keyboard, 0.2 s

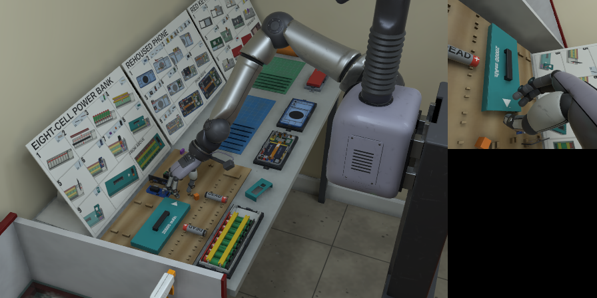R -124 1007 1128, -8 99 8, -89 -3 -45, 23, tips 13 22 105, 20 57 106, 5 57 106, -8 33 56. Base. Camera 1065, -1 61 79, 100 1 0

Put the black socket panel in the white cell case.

> a27 f1 w33 i1 q13 j1 x7 thumb 1 4 -1 index 0 -2 0 middle 0 -1 0 ring 0 0 -2
